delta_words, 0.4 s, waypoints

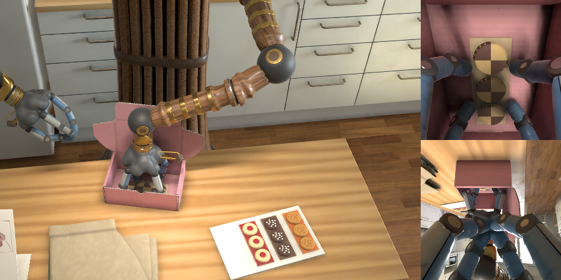R -358 1308 1300, 76 64 -7, 52 -54 66, 4, tips 0 -13 178, 13 -2 179, 2 10 178, -11 -1 178. L -137 1495 1257, 0 100 -1, 63 -1 -78, 76, tips 0 48 178, 48 0 178, 1 -47 178, -47 1 178. Base. Camera 2365, 3 71 70, 100 -5 0

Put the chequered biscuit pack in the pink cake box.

R right 0 close 4t500503499i496500498m500496498r504500498 L down 2 tipaway 0 open 5t500503500i503500500m500498500r497500500 B500500500
